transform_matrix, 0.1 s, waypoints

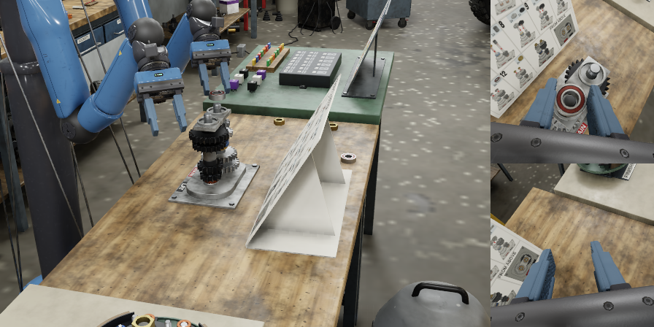R 459 -390 256, 42 -59 -68, -82 -58 0, 48. L 469 -106 246, 36 -64 -68, -87 -50 0, 40. Base. Camera 948 -1503 734, -26 87 -43, 96 27 -2
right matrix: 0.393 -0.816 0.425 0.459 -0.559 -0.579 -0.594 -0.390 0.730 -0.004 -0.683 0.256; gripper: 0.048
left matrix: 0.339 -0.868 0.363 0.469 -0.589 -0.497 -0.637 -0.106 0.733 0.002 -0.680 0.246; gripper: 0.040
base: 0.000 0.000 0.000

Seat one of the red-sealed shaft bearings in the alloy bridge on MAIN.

right matrix: 0.396 -0.811 0.430 0.459 -0.557 -0.585 -0.590 -0.390 0.730 -0.006 -0.683 0.256
left matrix: 0.332 -0.872 0.360 0.468 -0.589 -0.490 -0.643 -0.109 0.737 0.001 -0.676 0.241; gripper: 0.031
base: 0.000 -0.001 0.000
